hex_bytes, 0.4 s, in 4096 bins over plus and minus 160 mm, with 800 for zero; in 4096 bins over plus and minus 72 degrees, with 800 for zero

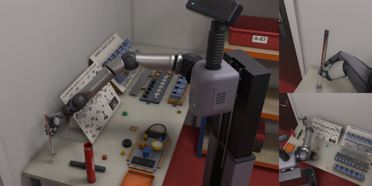R -409 949 1171, -25 76 -59, -92 0 39, 0, tips 12 29 104, 13 48 106, 5 37 56, -8 35 50. Base. Camera 1126, 0 53 85, 100 0 0

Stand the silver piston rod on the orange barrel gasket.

7245A765F9077FC6CCFFF800800800800800800800800800800800800800800800
